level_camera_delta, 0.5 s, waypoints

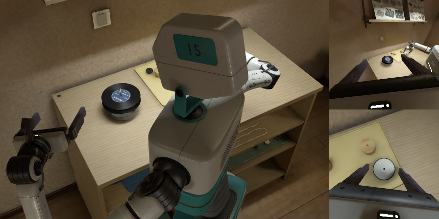R 220 1239 1536, 2 92 39, 100 0 -5, 112. L -304 798 772, 7 30 95, 98 -18 -1, 128. Base. Camera 2114, 0 71 70, 100 1 0

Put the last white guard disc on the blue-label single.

R500521504 B500500500
